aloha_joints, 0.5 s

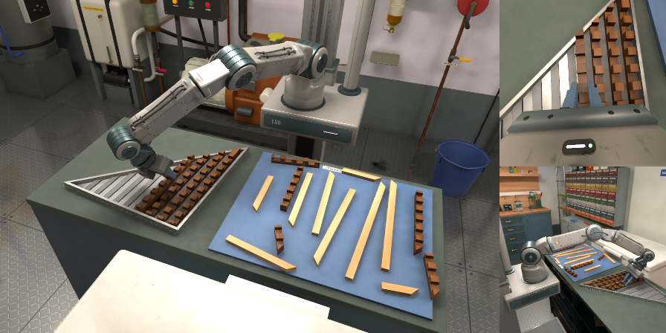R joints 18 71 -27 51 16 94 -35, 550 -293 40, -52 17 -84, 11 99 14, 18. Torso joints 513. Base. Camera 1286 243 791, -73 -27 -63, -35 94 0
[0.313, 1.236, -0.466, 0.896, 0.282, 1.639, -0.604, 0.17, 0.513, 0.000, 0.000, 0.000]

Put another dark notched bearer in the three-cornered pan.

[0.252, 1.244, -0.526, 0.927, 0.267, 1.573, -0.545, 0.00, 0.513, 0.000, 0.000, 0.000]
